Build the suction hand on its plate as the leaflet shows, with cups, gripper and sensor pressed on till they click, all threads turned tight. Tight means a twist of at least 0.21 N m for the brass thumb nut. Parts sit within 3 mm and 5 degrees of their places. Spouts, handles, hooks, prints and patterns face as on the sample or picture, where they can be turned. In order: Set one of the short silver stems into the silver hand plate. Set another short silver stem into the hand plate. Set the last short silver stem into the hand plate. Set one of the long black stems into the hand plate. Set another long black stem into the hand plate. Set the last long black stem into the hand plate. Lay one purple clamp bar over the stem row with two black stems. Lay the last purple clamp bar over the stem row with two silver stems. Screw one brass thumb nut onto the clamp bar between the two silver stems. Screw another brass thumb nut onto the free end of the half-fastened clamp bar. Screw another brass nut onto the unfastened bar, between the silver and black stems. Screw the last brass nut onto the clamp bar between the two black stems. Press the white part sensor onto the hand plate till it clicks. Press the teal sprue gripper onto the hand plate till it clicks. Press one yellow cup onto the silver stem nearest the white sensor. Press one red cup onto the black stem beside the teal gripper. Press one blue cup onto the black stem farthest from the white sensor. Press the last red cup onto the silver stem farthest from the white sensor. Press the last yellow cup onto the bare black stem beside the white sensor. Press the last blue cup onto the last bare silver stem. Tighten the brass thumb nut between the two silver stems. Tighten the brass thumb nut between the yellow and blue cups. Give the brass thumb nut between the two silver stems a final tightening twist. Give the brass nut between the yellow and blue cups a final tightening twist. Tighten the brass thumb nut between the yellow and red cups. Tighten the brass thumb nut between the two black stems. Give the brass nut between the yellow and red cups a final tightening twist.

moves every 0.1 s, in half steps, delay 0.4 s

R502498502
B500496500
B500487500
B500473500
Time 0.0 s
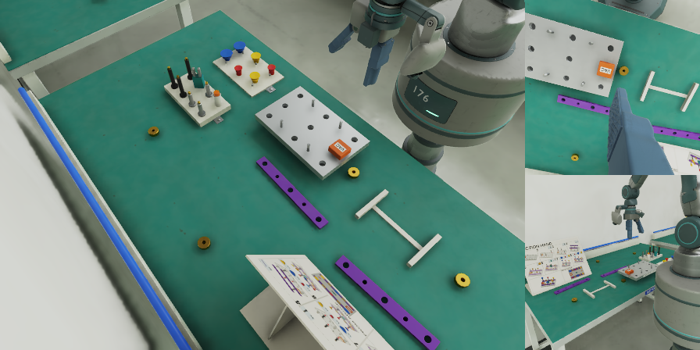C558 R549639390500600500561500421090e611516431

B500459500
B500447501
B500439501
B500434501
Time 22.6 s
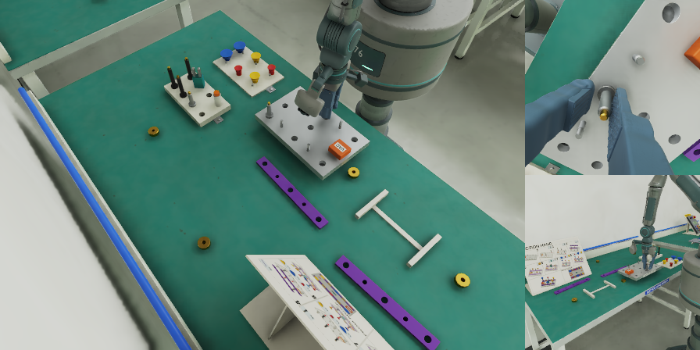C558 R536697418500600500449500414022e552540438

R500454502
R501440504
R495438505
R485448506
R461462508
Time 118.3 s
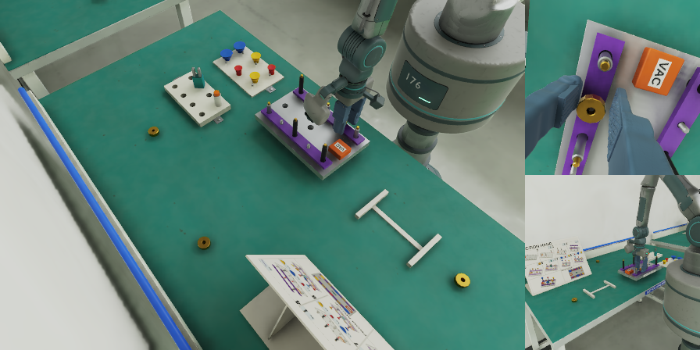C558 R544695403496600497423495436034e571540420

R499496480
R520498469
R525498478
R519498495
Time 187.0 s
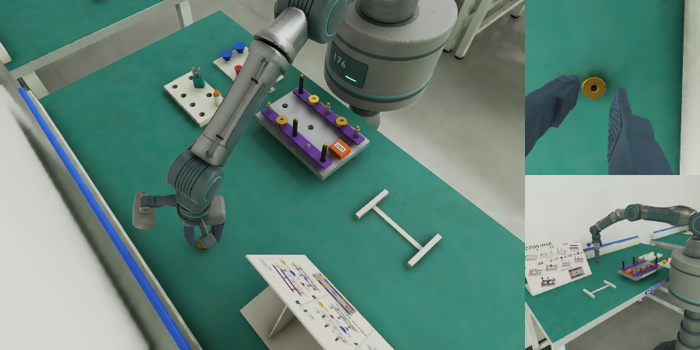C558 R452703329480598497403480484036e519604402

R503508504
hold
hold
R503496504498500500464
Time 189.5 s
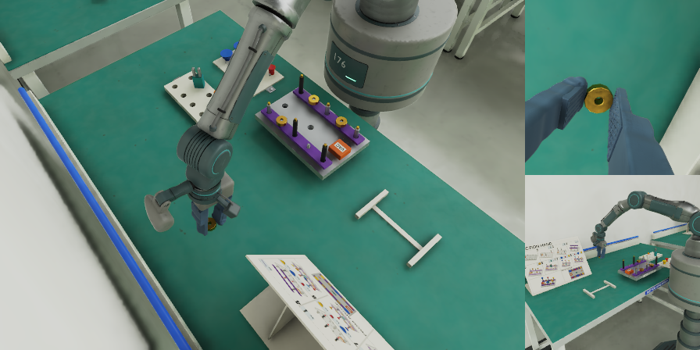C558 R459698335485598487426480436029e520584406

R524482523502460500500
R524482523502460498500
R526484523500460500500
R526486524500460500500
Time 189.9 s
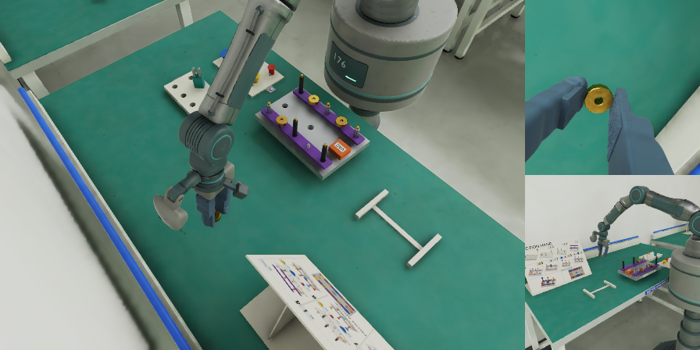C558 R462695338489598483447480418029e520577409

R526484524500458500500
R526484524500458498500
R526484524500460498500
R526486526500460500500
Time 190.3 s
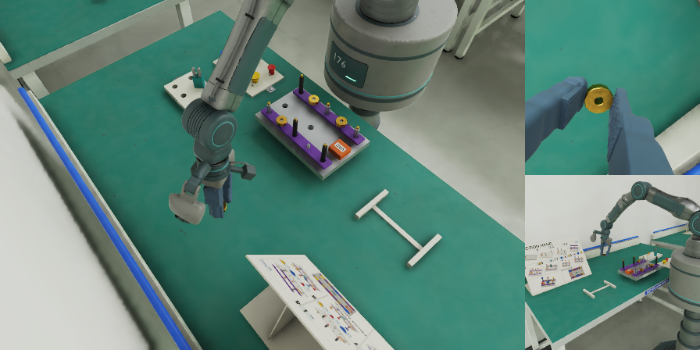C558 R467692342494598481472480406029e521571412

R526486526500460500500
R528484528500460500500
R528486528502460500500
R528484528502458500500
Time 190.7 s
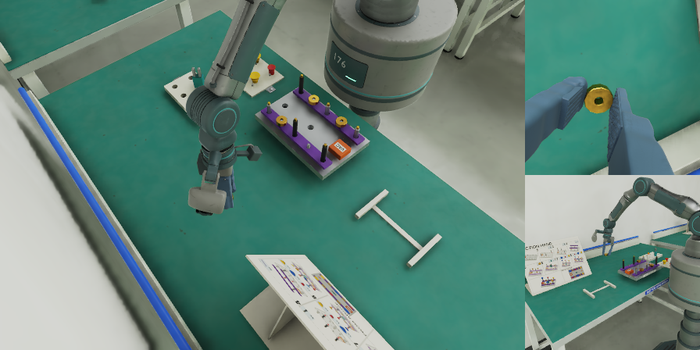C558 R472690346500598480500480402029e522566415

R528488528500458500500
R528486528500460498500
R528486528500460500500
R530486528502460500500
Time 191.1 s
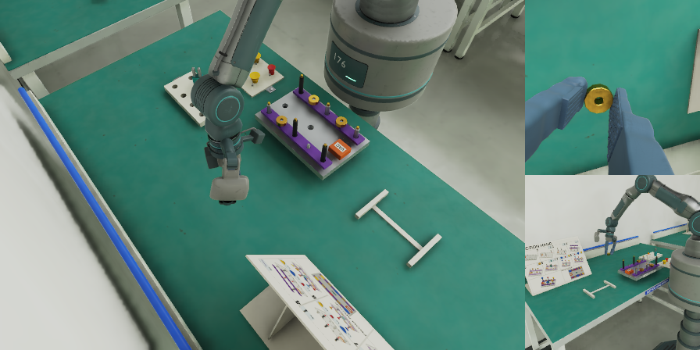C558 R478687351505598481527480406029e523561418

R531488530500460500500
R531488530500460500500
R529488530500460500500
R528486528502458500500
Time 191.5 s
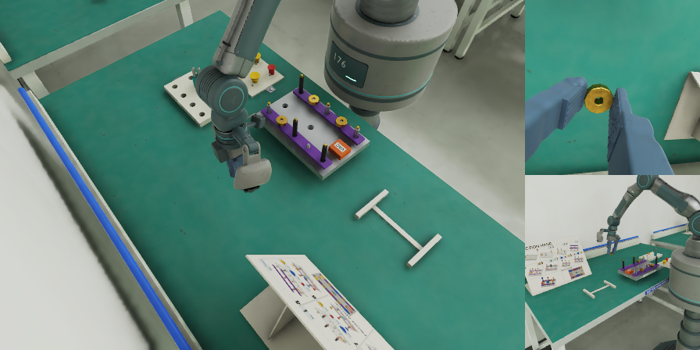C558 R483685357511598483553480418029e524557420

R531490530502458498500
R528488528500460500500
R529488530500460500500
R529488530500460500500
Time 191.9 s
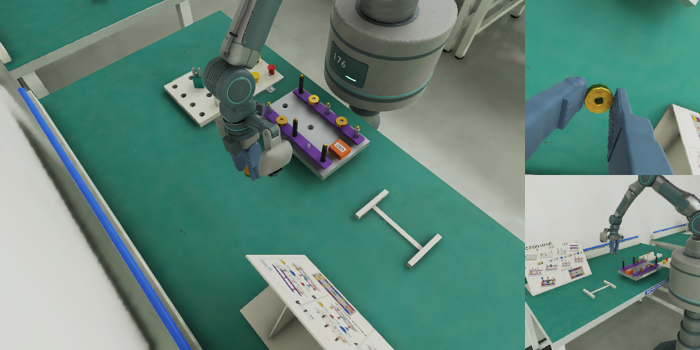C558 R489683362515598486574480436029e526553422

R529490530502460500500
R528490528500460500500
R528490528500460500500
R526490528500460500500
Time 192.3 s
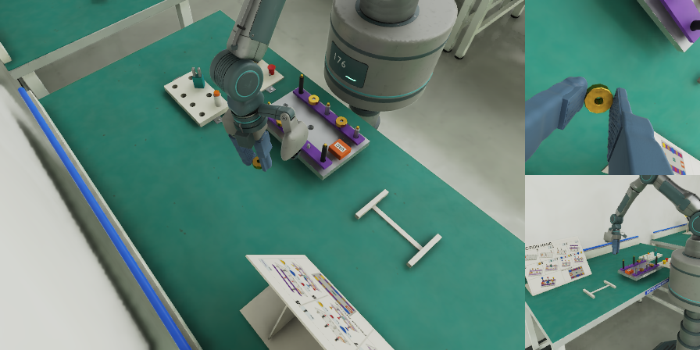C558 R495681367518598491589480460029e528550423

R526490528502460500500
R526492526502458500500
R526492526500460500500
R524490527500460500500
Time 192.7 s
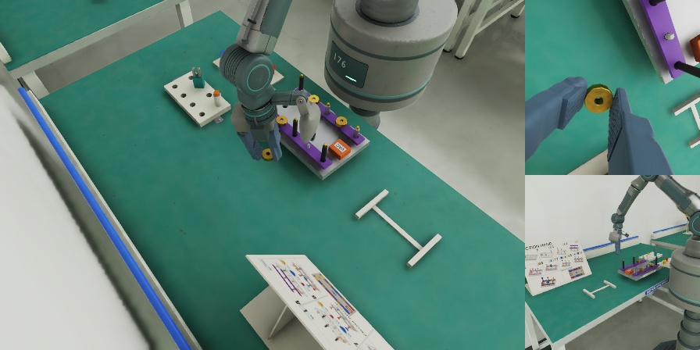C558 R501680373520598497597480486029e531547424

R524490527500460500500
R524492525500458500500
R522492525500460500500
R522492525502460500500
